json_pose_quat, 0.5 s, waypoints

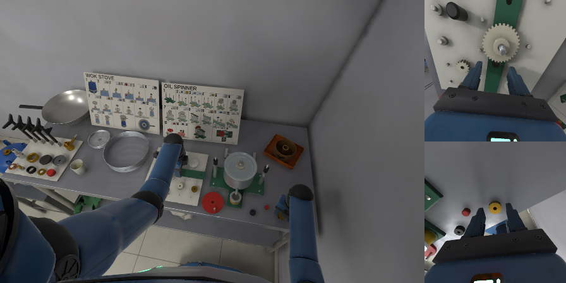R 423 -242 34, 0 0 -100, -39 -92 0, 46. L 552 250 48, -1 0 -100, 100 0 -1, 56. Base. Camera 102 13 951, 58 10 -81, 17 -98 0
{"right": {"position": [0.423, -0.242, 0.034], "rotation": [0.000, 0.981, -0.197, -0.001], "gripper": 0.046}, "left": {"position": [0.552, 0.250, 0.048], "rotation": [0.003, -0.706, -0.708, 0.001], "gripper": 0.056}, "base": [0.000, 0.000, 0.000]}

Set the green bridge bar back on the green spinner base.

{"left": {"position": [0.553, 0.250, 0.024], "gripper": 0.053}}
